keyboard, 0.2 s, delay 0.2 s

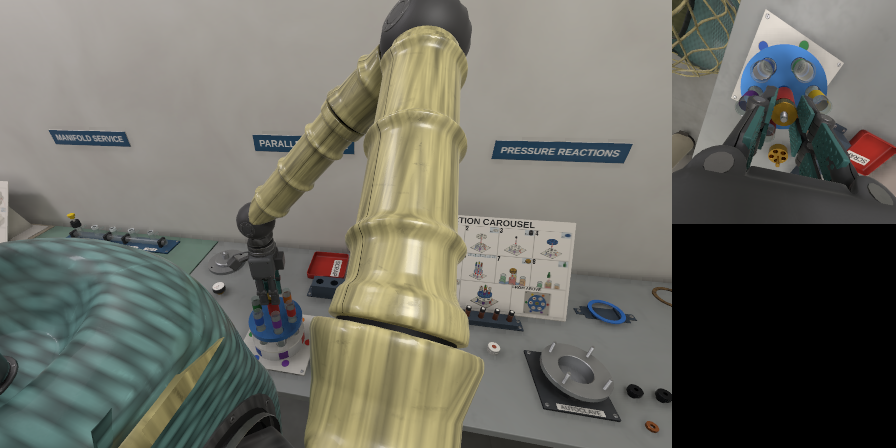R -197 598 604, 0 100 0, -2 0 100, 26. Base. Camera 789, -2 54 84, 100 4 0

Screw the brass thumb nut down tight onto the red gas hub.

> x12
